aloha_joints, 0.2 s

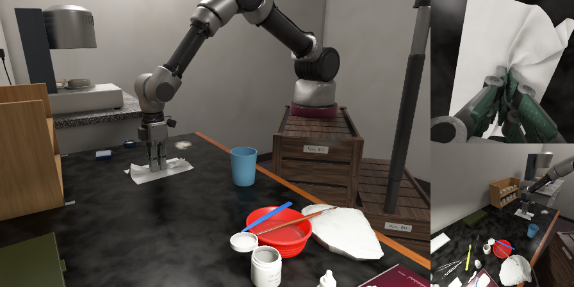R joints -50 53 86 0 41 -1, 730 364 18, 0 0 -100, -77 64 0, 2. Camera 286 1145 376, 29 -90 -31, -96 -30 -3
[-0.866, 0.928, 1.495, -0.001, 0.716, -0.016, 0.02]

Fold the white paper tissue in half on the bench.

[-0.866, 0.935, 1.494, -0.001, 0.712, -0.016, 0.04]
